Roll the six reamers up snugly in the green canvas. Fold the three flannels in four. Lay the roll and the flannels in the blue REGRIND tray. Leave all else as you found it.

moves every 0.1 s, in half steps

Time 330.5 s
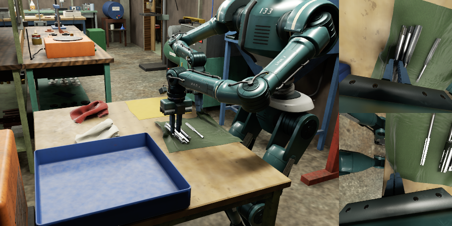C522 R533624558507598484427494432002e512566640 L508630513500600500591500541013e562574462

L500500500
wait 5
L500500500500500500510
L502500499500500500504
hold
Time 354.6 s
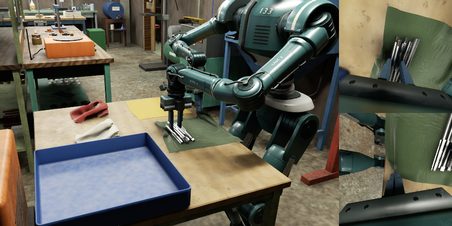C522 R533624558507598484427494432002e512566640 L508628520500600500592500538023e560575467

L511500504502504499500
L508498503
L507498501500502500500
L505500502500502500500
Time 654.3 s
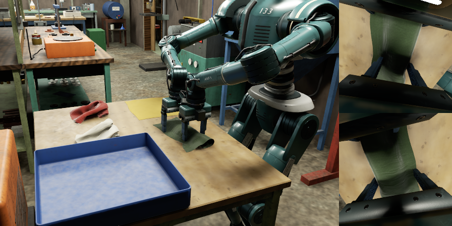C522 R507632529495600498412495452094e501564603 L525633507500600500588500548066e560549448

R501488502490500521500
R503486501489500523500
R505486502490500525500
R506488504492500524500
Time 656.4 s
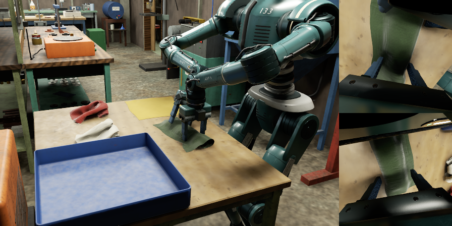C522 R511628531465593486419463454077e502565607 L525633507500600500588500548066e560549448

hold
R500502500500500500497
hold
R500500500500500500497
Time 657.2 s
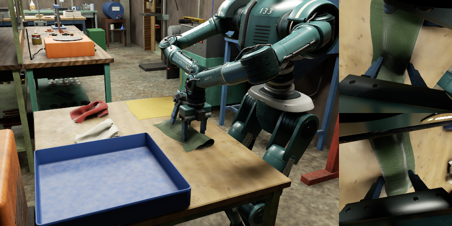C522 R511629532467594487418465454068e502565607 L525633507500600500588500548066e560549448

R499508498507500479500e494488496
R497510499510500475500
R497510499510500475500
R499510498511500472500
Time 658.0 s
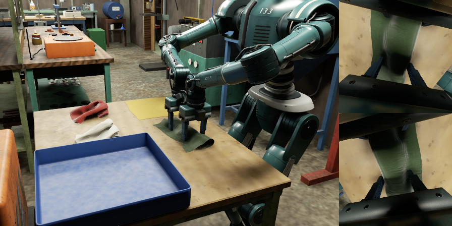C522 R511632531499600500412499452064e501563604 L525633507500600500588500548066e560549448

hold
hold
hold
hold
R500502500500500500495 L500502500500500500495
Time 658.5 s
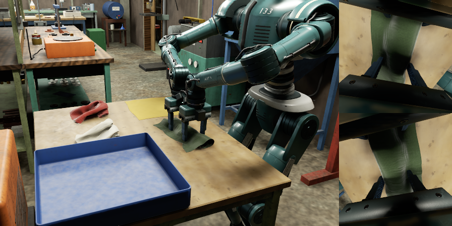C522 R511632531500600500412500452062e501563604 L525633507500600500588500548066e560549448

Le496494502
R500502500500500500495 L497500499500500500495
L497500499
R498502501500500500495 L500500500500500500495
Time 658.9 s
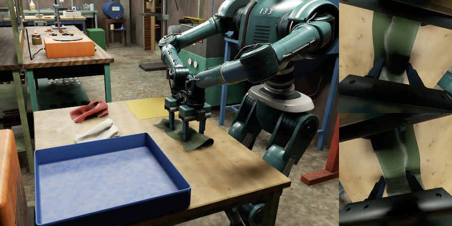C522 R511632531499600500412499452051e501564604 L525633507500600500588500548054e560548448

hold
R500502500500500500495 L500500500500500500495
hold
R500502500500500500495 L499500498500500500495
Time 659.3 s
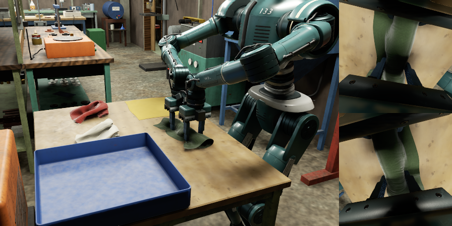C522 R510632531499600499412499452047e501564604 L525633507500600500588500548047e560548448

hold
L500502500500500500495
hold
R499502503502500499495 L500502500500500500495
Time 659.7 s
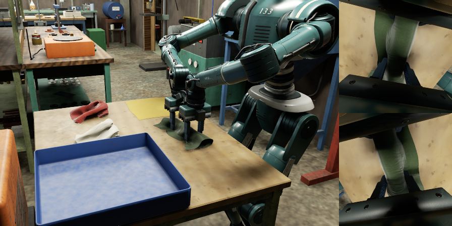C522 R511632531500600500412499452045e501564604 L525633507500600500588500548043e560548448

hold
hold
hold
R500504500500500500495 L500502500500500500495
hold
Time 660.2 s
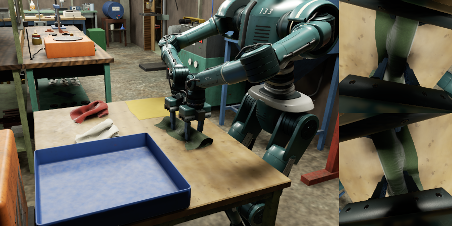C522 R511632531500600500412500452043e501564604 L525633507499600500587500548042e560548448

hold
hold
R500504500500498500495 L500502500500502500495
hold
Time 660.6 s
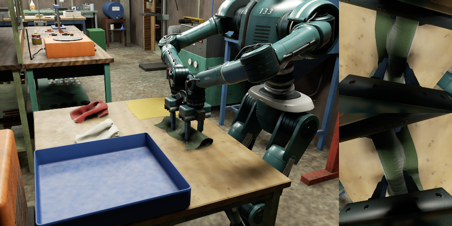C522 R511632531500600500412500452042e501564604 L525633507499600500588500548041e560548448

hold
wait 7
R498502501
L500500500
R500498500 L502494499
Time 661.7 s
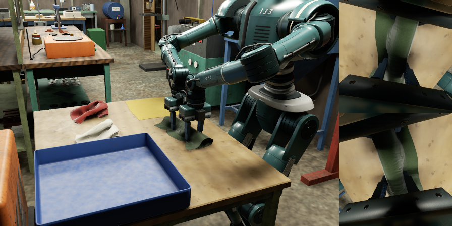C522 R511632531500600500412500452042e501563604 L525633507499600500588501548041e560548448

R500492500 L502490499
R498486501500500500505 L500486500499500498505
R498482501500500500505 L500482500499500498505
R500480500500500500505 L500482500500500500505
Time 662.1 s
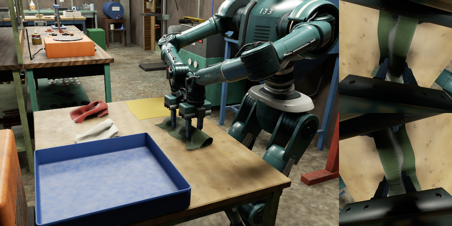C522 R510629531500600500412500452035e500562604 L525630507500600500588500548035e560546448

R500482500500500500505 L500482500500500500505
R500482500500500500505 L498480501500500500505
R500480500500500500505 L498480501500500500505
R500480500500500500505 L500480500500500500505
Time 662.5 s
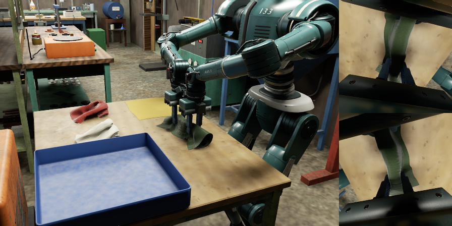C522 R511625531500600500412500452028e500561604 L525626507500600500588500548028e560544447

R500480500 L500480500500500500505
R500478500500500500505 L500480500
R500478500 L500480500500502500500
R500480500500498500500 L500480500
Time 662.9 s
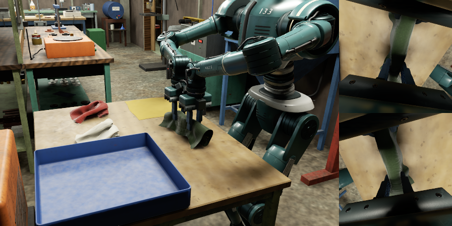C522 R510621531500600500412500453027e499559605 L525622507500600500588500548027e560542446

R500484500 L500484500
R500490500 L500490500
R500494500 L500492500
hold
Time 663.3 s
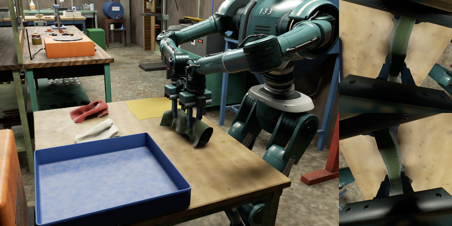C522 R510620531500600500412500452027e499558605 L525620507500600500588500548028e560541446

hold
hold
hold
hold
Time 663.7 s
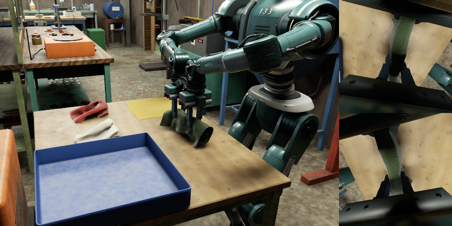C522 R510619531500600500412500452027e499558605 L525620507500600500588500548028e560541446

hold
hold
hold
hold
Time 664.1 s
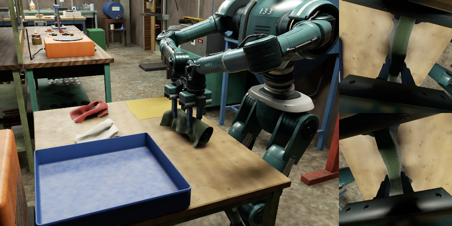C522 R510619531500600500412500452027e499558605 L525620507500600500588500548028e560541446

hold
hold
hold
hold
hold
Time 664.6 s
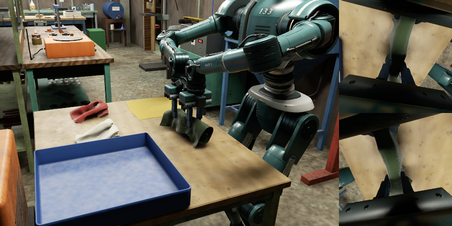C522 R510619531500600500412500452027e499558605 L525620507500600500588500548028e560541446

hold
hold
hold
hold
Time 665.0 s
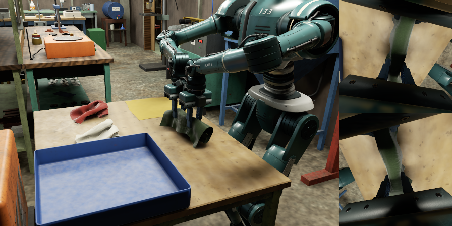C522 R510619531500600500412500452027e499558605 L525620507500600500588500548028e560541446

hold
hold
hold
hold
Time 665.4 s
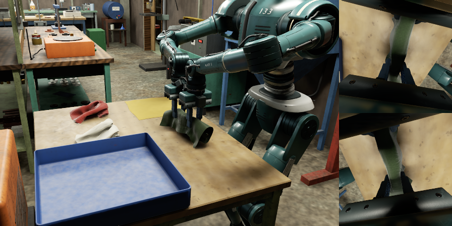C522 R510619531500600500412500452027e499558605 L525620507500600500588500548028e560541446

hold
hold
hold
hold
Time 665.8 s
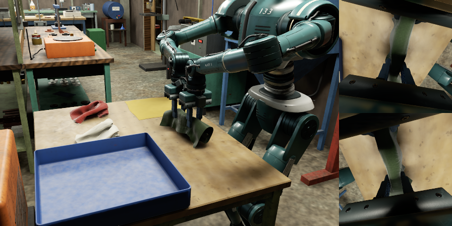C522 R510619531500600500412500452027e499558605 L525620507500600500588500548028e560541446

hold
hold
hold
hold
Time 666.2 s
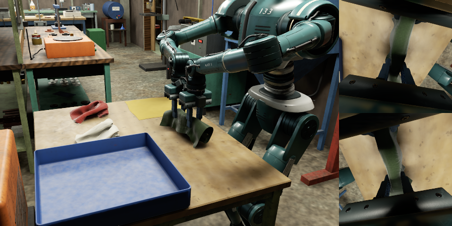C522 R510619531500600500412500452027e499558605 L525620507500600500588500548028e560541446

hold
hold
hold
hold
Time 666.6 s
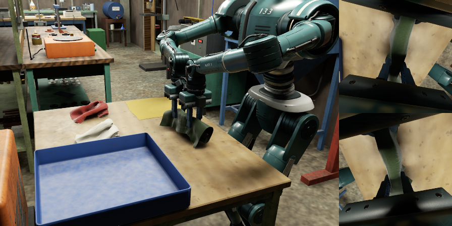C522 R510619531500600500412500452027e499558605 L525620507500600500588500548028e560541446

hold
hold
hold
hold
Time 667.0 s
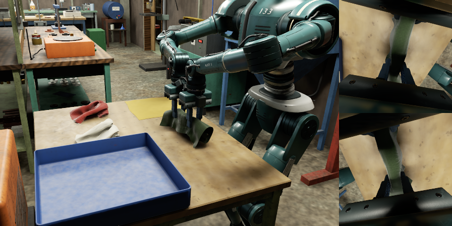C522 R510619531500600500412500452027e499558605 L525620507500600500588500548028e560541446

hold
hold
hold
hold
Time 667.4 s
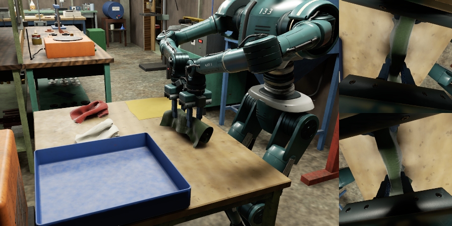C522 R510619531500600500412500452027e499558605 L525620507500600500588500548028e560541446

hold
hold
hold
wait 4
R502496499 L502498499
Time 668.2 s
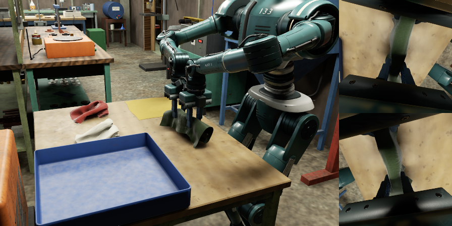C522 R510619531500600500412500452027e499558605 L525620507500600500588500548028e560541446

L503498496500502500500
R504496496501500497500 L504496494
R509494491501502497500 L506494490501504497500
R512494485503504496500 L509494482502506495500
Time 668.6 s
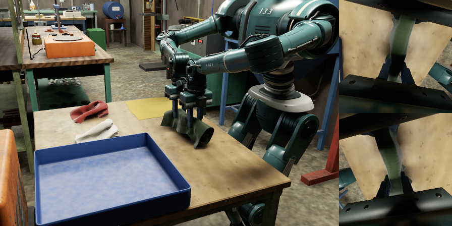C522 R511619530501600500412501453027e499559604 L526620505501600500588499547028e561541445

R518492478504504494500 L512492476504508494500
R522490473504506491500 L516490470504508494500
R525490470504506491500 L519490466503508492500e522488478
R527490469504508491500 L520490463502510490500e522484478
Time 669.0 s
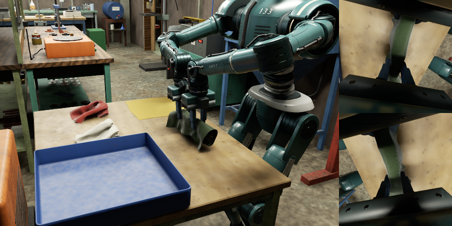C522 R516618525507600503410508458027e500559597 L529618499506600503590493543028e566540440

R528490466504508491500 L519490462504510489500
R528490466504508491500 L519490462504510489500
R528488466504508491500 L519490462504510491500
R529490468504508489500e508500462 L520492463504510489500
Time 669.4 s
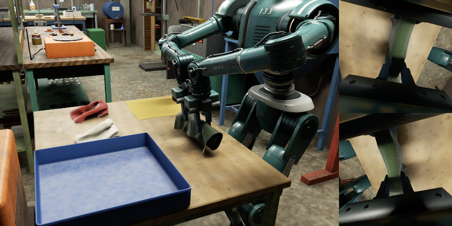C522 R521616518513599505408514463027e501561588 L532617492513599505592486537027e571538435

R529490468504506489500e509500464 L520492463504510489500
R529492468504506489500e511502463 L520492463501510488500
R529494468503508487500e512506467 L520494463503510487500
R529496470502508486500e513506469 L521496462503508487500
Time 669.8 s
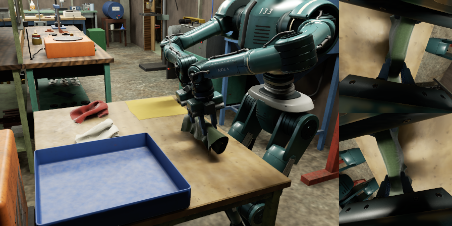C522 R528615510523597507407524471027e504561580 L537616484522597507593477529027e576537432

R529498470504506485500 L522498464502508486500
R531498469504506485500 L522498464501508484500
R532498470504506485500 L521500465501510484500
R530498471502506486500 L521498465502508486500
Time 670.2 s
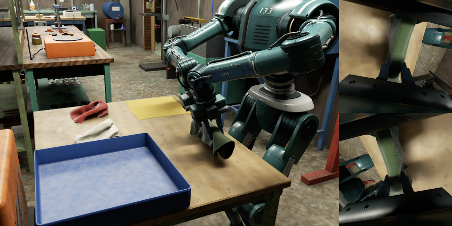C522 R534615503533594508409534477027e507563573 L542616477533594508591466523027e579537430

R530498471502506486500 L521498465502508486500
R532498470504506485500 L521498465502508486500
R532498470503506483500 L521500465501508484500
R532498470501506484500 L522500464499508485500
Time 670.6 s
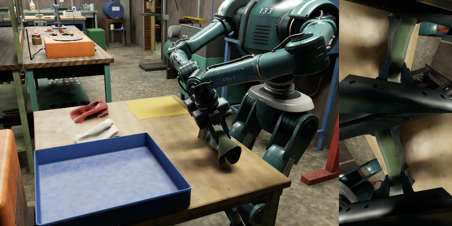C522 R540615497544590507412544483028e512565567 L547616470544590508588456517027e581538429

R532500470502506486500 L522498464500508487500
R532500470504506485500 L521498465502508486500e505498497
R532498470503506483500 L521500465501508484500e502498499
R530498471501506484500 L521500465501508484500e500500500
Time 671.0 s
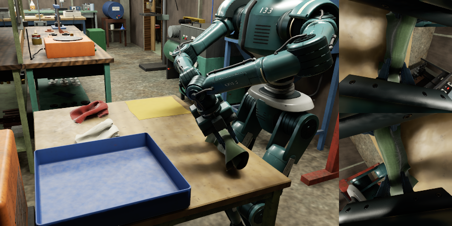C522 R547616490554584506417554490027e517567561 L552616462553584507584446511027e582538429

R529498472502504486500 L519498466500508487500e504502498
R526498476503504487500 L516498470501506488500e504502498
R524498481503504487500 L516498474501506488500
R518498487502502490500 L511498481500506491500
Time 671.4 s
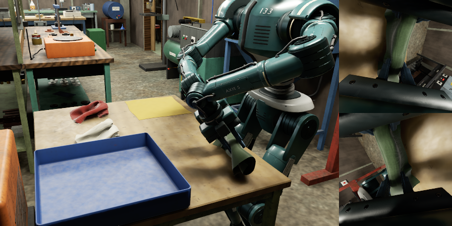C522 R552616484562579505421562495027e522568556 L556616456561579506579438506027e583539428

R512498492499500494500 L506498486
R507498496 L503498492498502496500
R504498500 L502498495
R503498501501498497500
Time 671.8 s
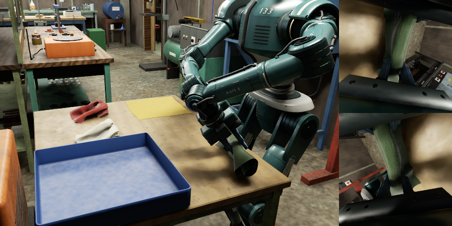C522 R554616483563577504423563495027e523568555 L557616455564577505577436505027e583539428

hold
R502496504
hold
hold
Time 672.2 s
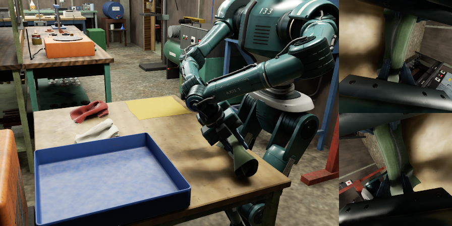C522 R554616482564577504423564496027e524568555 L557616454564577505577436504027e583539428

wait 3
R500498504
R500500504 L497500499
R500504504 L497504499
R499506503 L497506499
R502506504 L499508498
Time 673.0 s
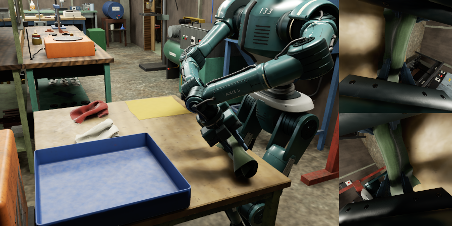C522 R554618482564577504423564496027e524569555 L557618454564577505577436505027e583540429

R502508504 L500508500
R502508504 L498508501
R500508504 L497508499
R500508504 L497508499
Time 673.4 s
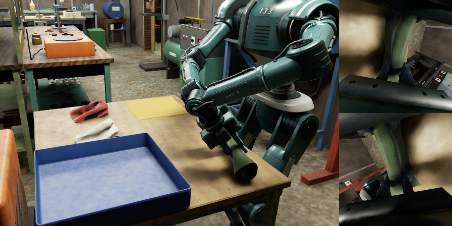C522 R554620483564577504423564496027e525569554 L557620454564577505577436504027e583541429

R502508504 L497508499
R502508504 L497508499
R501508502 L497508499
R501506502 L497508499
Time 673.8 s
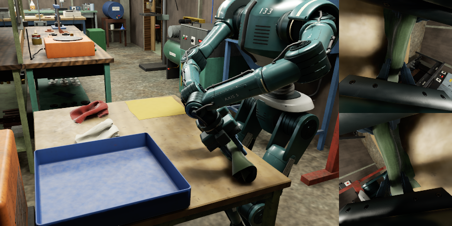C522 R554622483564577504423564496027e525570554 L557622454564577505577436505027e582542429

R502506504 L500508500
R502508504 L500508500
R502508504 L497510499
R500508504 L497510499498500501500e493500504
